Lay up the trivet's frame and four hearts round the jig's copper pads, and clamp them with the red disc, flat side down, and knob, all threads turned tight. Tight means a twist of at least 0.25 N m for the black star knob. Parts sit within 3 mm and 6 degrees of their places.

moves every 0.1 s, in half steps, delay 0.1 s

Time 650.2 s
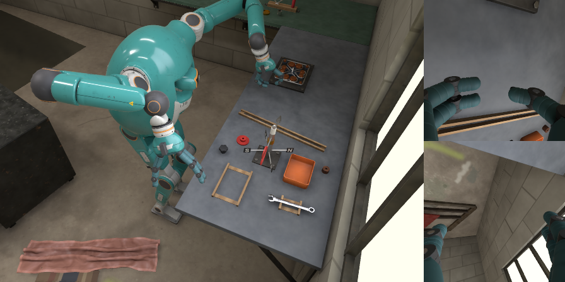C549 R478697386524585452595470494126t500425646i512574647m488574647e391644427 L573742548538591485583459463033t500526629i512476631m488475631e546678633

L441516396502536505500e545520414
L441520396503536508500e542522405
L440528398508536512500e538528393
L443526397513536516500e532524382
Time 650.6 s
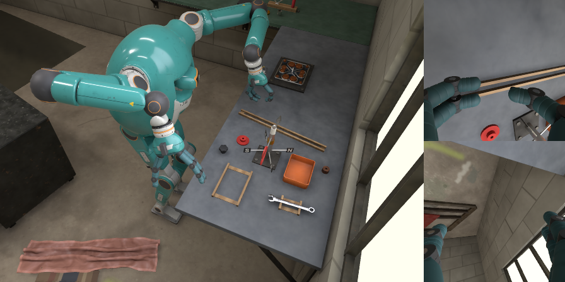C549 R479698386524585453595470494126t500425646i512574647m488574647e391644426 L560746525528594479572465440033t500526629i512476631m488475631e557683614

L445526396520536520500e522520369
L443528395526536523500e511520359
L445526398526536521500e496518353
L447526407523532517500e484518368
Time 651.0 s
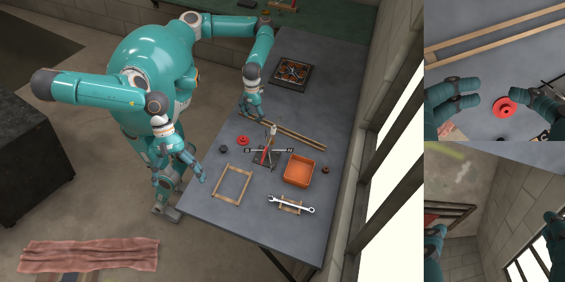C549 R479697386524585452595470494126t500425646i512574647m488574647e391644427 L547752503509599489557486419033t500526629i512476631m488475631e562687585

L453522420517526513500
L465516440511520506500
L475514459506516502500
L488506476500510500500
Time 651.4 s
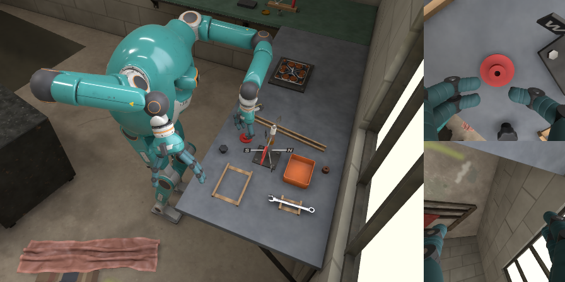C549 R479698386524585453595470494126t500425646i512574647m488574647e391644426 L537757487500600501540501408033t500526629i512476631m488475631e556691558

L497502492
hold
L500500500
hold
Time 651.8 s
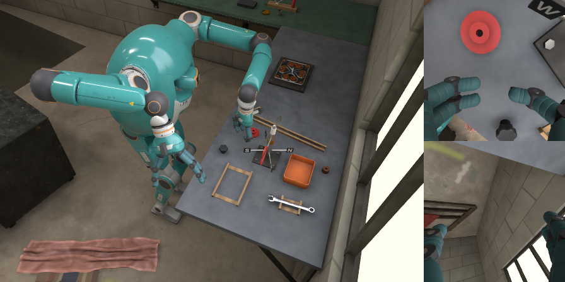C549 R479698386524585453595470495126t500425646i512574647m488574647e391644426 L537757486500600501538500408033t500526629i512476631m488475631e556692558

hold
L503500503500510500500
L506498507500524500500
L511498511499542502500
L516500515499556502500
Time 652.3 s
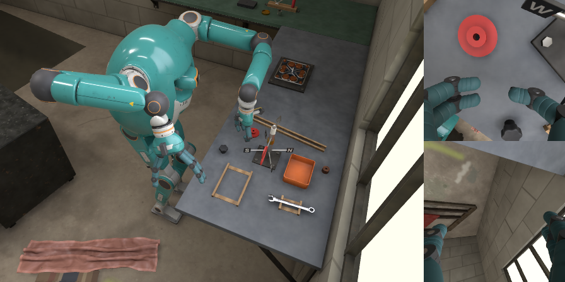C549 R479698386524585453595470495126t500425646i512574647m488574647e391644426 L538757487500600500527500404033t500526629i512476631m488475631e556691558

L521500519500566500500
L520500520500574500500
L522498521502578501500
L522498521502580501500
